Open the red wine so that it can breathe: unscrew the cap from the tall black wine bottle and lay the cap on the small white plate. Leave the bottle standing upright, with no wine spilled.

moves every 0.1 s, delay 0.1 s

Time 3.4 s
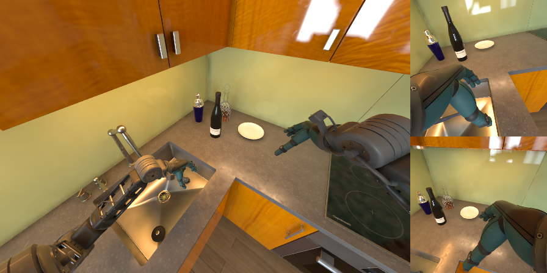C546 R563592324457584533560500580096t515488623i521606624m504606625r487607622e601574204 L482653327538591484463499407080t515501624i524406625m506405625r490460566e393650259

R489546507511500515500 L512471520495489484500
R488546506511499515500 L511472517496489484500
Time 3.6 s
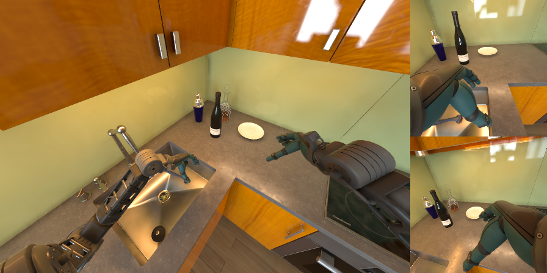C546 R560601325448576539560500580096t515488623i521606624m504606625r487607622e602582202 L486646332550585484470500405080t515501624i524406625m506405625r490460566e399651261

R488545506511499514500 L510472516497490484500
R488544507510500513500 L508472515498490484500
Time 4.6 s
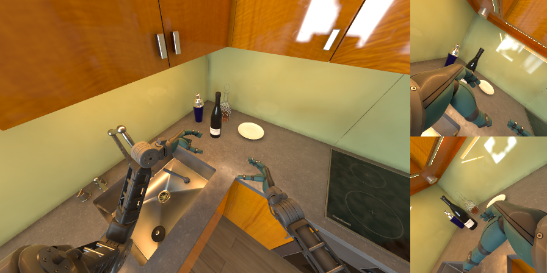C546 R545646334421522557559500581096t515488623i521606624m504606625r487607622e589625199 L493614346592539507508500400080t515501624i524406625m506405625r490460566e421659260

R487532507507500510500 L497479503502491487500e500501494
R491525506506500508500 L498484501502493489500e498501495
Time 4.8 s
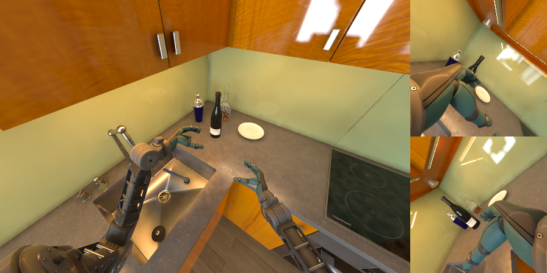C546 R542654336420512559559500581096t515488623i521606624m504606625r487607622e583630202 L493608348594529515516500401080t515501624i524406625m506405625r490460566e421659259

R493518505504500506500 L498488500502495492500e497501497
R496511503502500503500 L499493500e499500498
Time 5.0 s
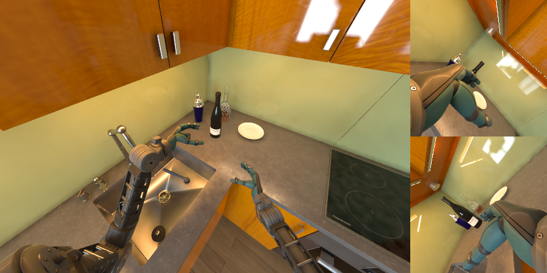C546 R540659337419504559559500581096t515488623i521606624m504606625r487607622e578632205 L492604348596521521521500402080t515501624i524406625m506405625r490460566e420659258

R499504501501501501500 L500497500501499498500e500500499
Le500500499
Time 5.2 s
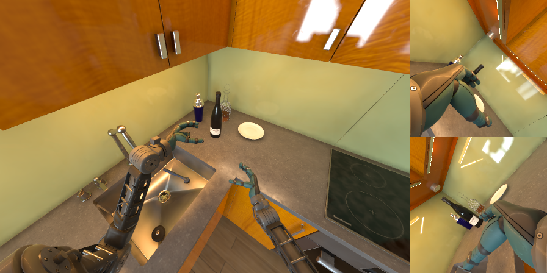C546 R539662338419500559559500581096t515488623i521606624m504606625r487607622e576632207 L492603348596518523523500403080t515501624i524406625m506405625r490460566e420659257

hold
hold
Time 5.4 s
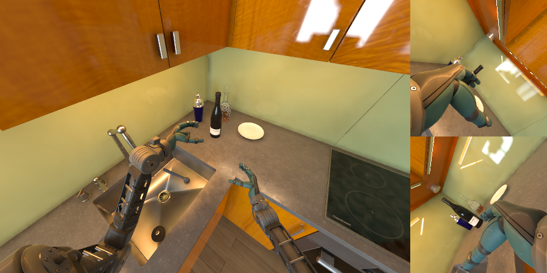C546 R539662338420500560560500580096t515488623i521606624m504606625r487607622e575633206 L492602348596517523524500403080t515501624i524406625m506405625r490460566e420659257

B503500501
B510500505
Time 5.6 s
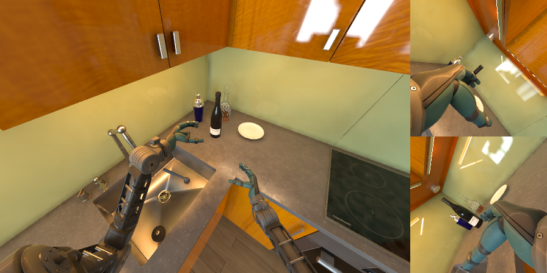C546 R539662338420500560560500580096t515488623i521606624m504606625r487607622e575633206 L492602348596517523524500403080t515501624i524406625m506405625r490460566e420659257

R501500501 B520501510
B531501514
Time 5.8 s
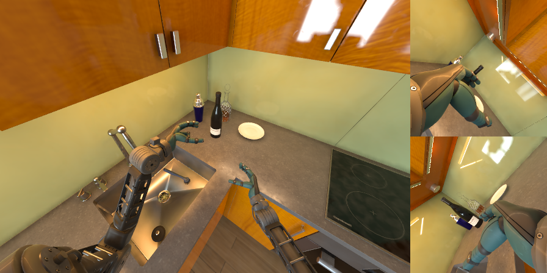C546 R539662337420500560560500580096t515488623i521606624m504606625r487607622e576633207 L492602348596517523524500403080t515501624i524406625m506405625r490460566e420659257

B540500518
B548500522
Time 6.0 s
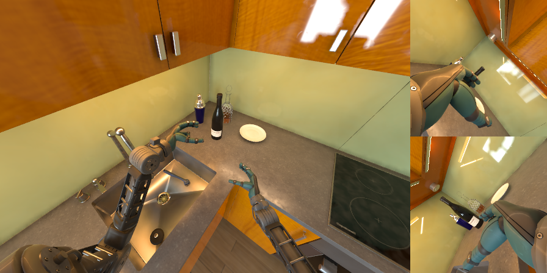C546 R539662338420500560560500580096t515488623i521606624m504606625r487607622e576633207 L492602348596517523524500403080t515501624i524406625m506405625r490460566e420659257

B554499526
B560498528
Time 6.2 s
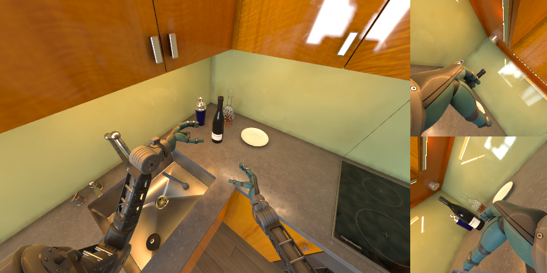C546 R539662338420500560560500580096t515488623i521606624m504606625r487607622e575633207 L492602348596517523524500403080t515501624i524406625m506405625r490460566e420659257

B564497530
B567495531
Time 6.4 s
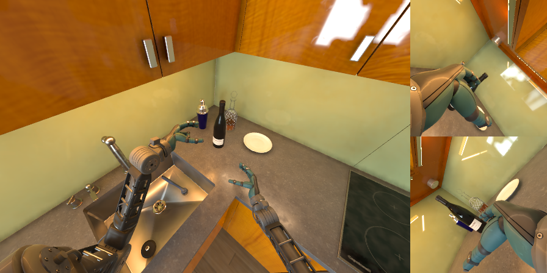C546 R539662338420500560560500580096t515488623i521606624m504606625r487607622e575633207 L492602348596517523524500403080t515501624i524406625m506405625r490460566e420659257

B567493532
L500500500 B566492532
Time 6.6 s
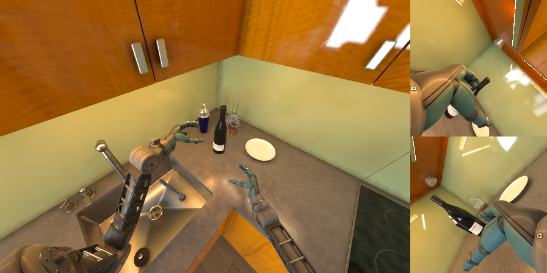C546 R539662338420500560560500580096t515488623i521606624m504606625r487607622e575633207 L492602348596517523524500403080t515501624i524406625m506405625r490460566e420659257

B564491531
B560490529
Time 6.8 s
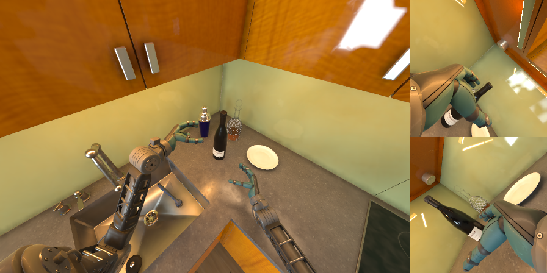C546 R539662338420500560560500580096t515488623i521606624m504606625r487607622e575633207 L492602348596517523524500403080t515501624i524406625m506405625r490460566e420659257

B554489527
B547489524
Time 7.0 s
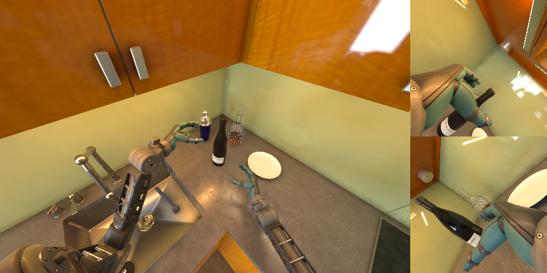C545 R539662338420500560560500580096t515488623i521606624m504606625r487607622e575633206 L492602348596517523524500403080t515501624i524406625m506405625r490460566e420659257

B540490521
B532492516
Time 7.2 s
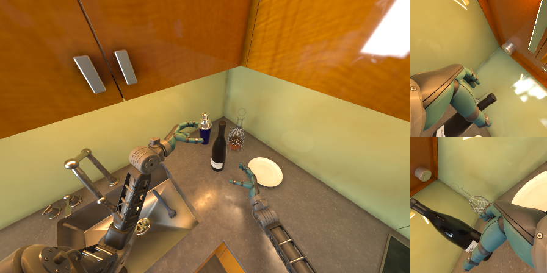C545 R539662338420500560560500580096t515488623i521606624m504606625r487607622e575633206 L492602348596517523524500403080t515501624i524406625m506405625r490460566e420659257

B524494512
B514496507
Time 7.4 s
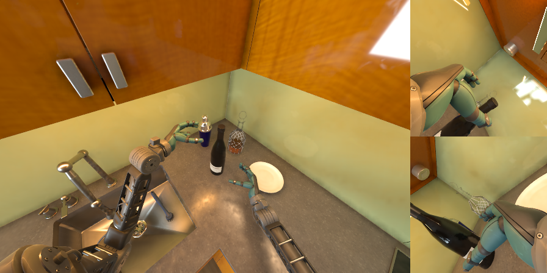C545 R539662338420500560560500580096t515488623i521606624m504606625r487607622e575633206 L492602348596517523524500403080t515501624i524406625m506405625r490460566e420659257

hold
hold
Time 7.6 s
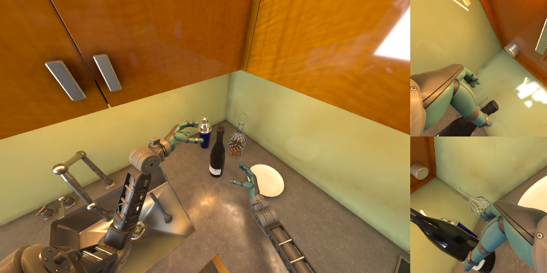C545 R539662338420500560560500580096t515488623i521606624m504606625r487607622e575633206 L492602349596517523524500403080t515501624i524406625m506405625r490460566e420659257

hold
hold
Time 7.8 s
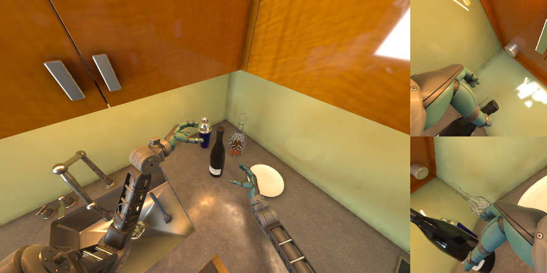C546 R539662338420500560560500580096t515488623i521606624m504606625r487607622e575633207 L492602348596517523524500403080t515501624i524406625m506405625r490460566e420659257

hold
hold
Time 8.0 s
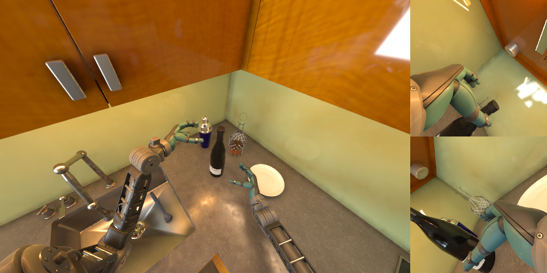C546 R539662338420500560560500580096t515488623i521606624m504606625r487607622e575633206 L492602348596517523524500403080t515501624i524406625m506405625r490460566e420659257

R499500501 L501500500
R493500506 L509501503
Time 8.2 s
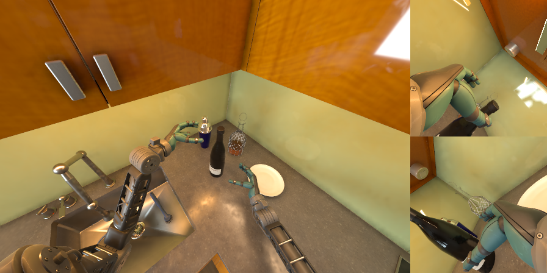C546 R539662338420500560560500580096t515488623i521606624m504606625r487607622e575633207 L492602348596517523524500403080t515501624i524406625m506405625r490460566e420659257

R485499512 L518503506t500499500
R477498521500499500500 L528504510t500493501i500503500m500503500r500500499e509497514
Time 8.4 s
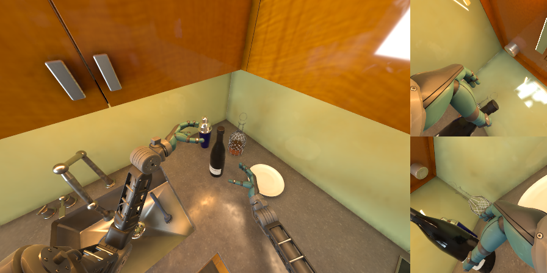C546 R538662339420500560560500580096t515488623i521606624m504606625r487607622e574633208 L494602349596517523524500403080t515501624i524406625m506405625r490460566e421659258

R472498527 L536504512500499500500t500495500i500504500m500505500r499500500e511496519
R467498529500499500500 L539505513i500504500m500505500e517496519
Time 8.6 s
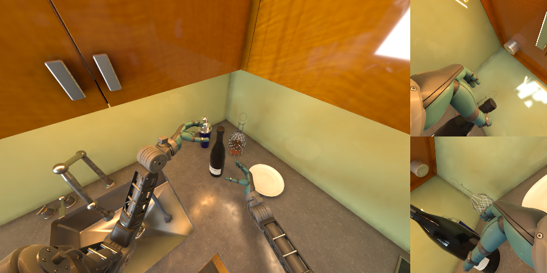C546 R533662343419500559559500581096t515488623i521606624m504606625r487607622e570632212 L500604351596517523524500403078t515499624i524406625m506406625r490460566e424659260

R466500526 L540506511t500491500i500505500m500505500r500500499e515495518
R471501521 L534506508t500497500i500504500m500504500r501500500e514495514
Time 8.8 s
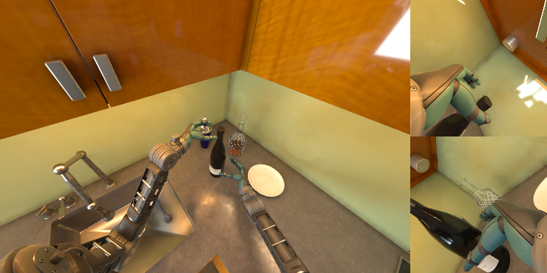C545 R526661349419500558558500581096t515488623i521606624m504606625r487607622e563631219 L508604354596517524524500403071t515495625i524409625m506410625r490460566e427658264

R476500517 L526505506t500496500i500505500m500505500e515497508
R484501512 L519504504t500497500i500505500m500505500r500500501e510498506
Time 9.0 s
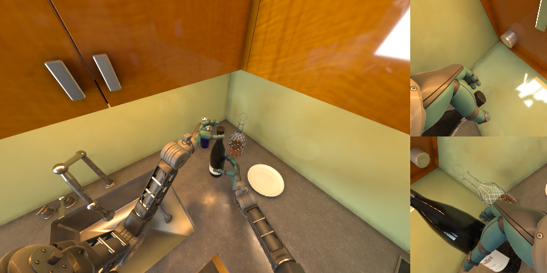C545 R519661354419500558558500581096t515488623i521606624m504606625r487607622e555628225 L516606356596517524524500403064t515491625i524412625m506412625r490460565e430657268

R490501507 L513502503i500505500m500505500e504497507
R495500504 L506501502t500491499i500505500m500505499r500500499e500498505
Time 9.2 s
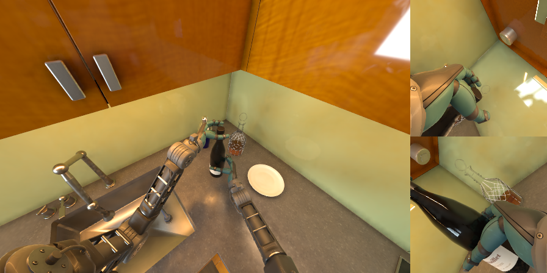C546 R516661357419500558558500581096t515488623i521606624m504606625r487607622e549627228 L520607356596517524524500403060t515490625i524415625m506415625r490460566e433656269

Lt501479497i499510499m500510498r500500497
Lt500501500i500501500m500500501r500500501
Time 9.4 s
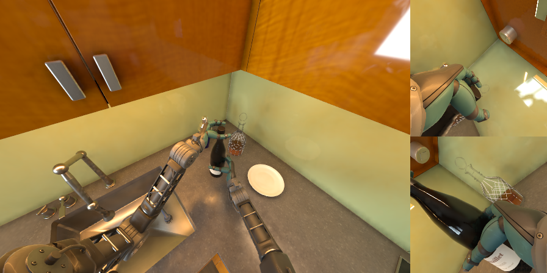C545 R515661357419500558558500581096t515488623i521607624m504606625r487607622e547626229 L522607357596517524525500403054t515487625i524418625m506418625r490460565e433656270

Rt500505501m500495500r500495500 Lt500499501i500504500m500504501
Lt499501501i501504500m500503501
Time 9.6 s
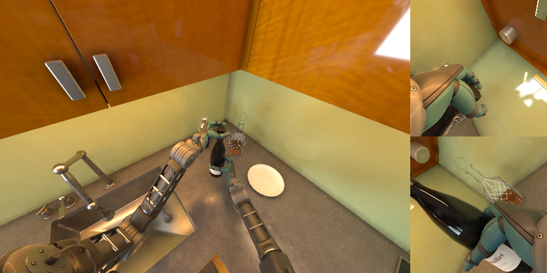C546 R514661358419500558558500581096t515488623i521607624m504606625r487607622e547626229 L522607357596517524524500403038t516476623i523423625m506423624r490460564e433656270

Rm500495500r500495500 Lt500497500i500505500r500500501
Rt500506500m500495500r500495500 Lt500496500i500505500m500506500
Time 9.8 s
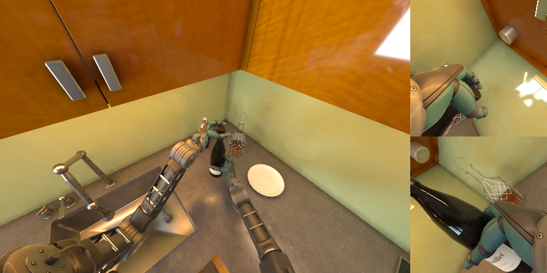C546 R515661358419500558558500581096t515492624i521607624m504603625r488603622e547626229 L522607357596517524524500403042t515481625i524424625m506424626r490460566e433656270

Rt500506500m500495500r500495500 Lt500496500i500504500m500505500
Rt500506500m500495500r500495500 Li500505500m500505500
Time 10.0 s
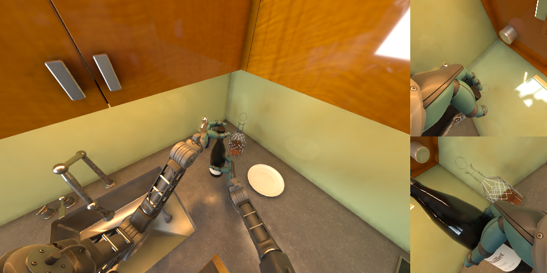C546 R514661358419500558558500581095t515494624i521607624m504600625r488600622e547626229 L522607357596517524525500403037t515478624i524427625m506427625r490460566e433656270

Rt500506500m500495500r500495500 Lt500496500i500504500m500505500
Rt500506500m500499500r500501500 Lt500496500i500504500m500505500
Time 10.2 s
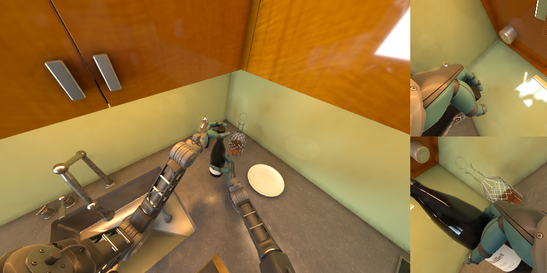C546 R515661358419500558558500581088t515499624i521607624m504597625r488598622e547626229 L522607357596517524525500403031t515476625i524430625m506430625r490460566e433656270

Rt500507500r500501500 Lt500496500i500505500m500505500
Rt500507500m500501500 Lt500495500m500506500
